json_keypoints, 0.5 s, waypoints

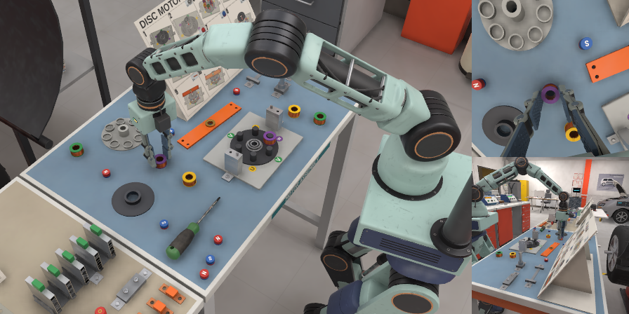R 615 50 35, 0 0 -100, -50 -86 0, 33. Base. Camera 122 829 1039, 23 -63 -75, -94 -35 1
{"arm": {"points": [614.6, 49.8, 154.6, 628.1, 72.4, 34.6, 601.6, 26.8, 34.6]}, "base": [0.0, 0.0, 0.000]}

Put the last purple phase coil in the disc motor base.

{"arm": {"points": [612.7, 43.8, 184.0, 624.3, 63.0, 64.0, 601.7, 24.3, 64.0]}}
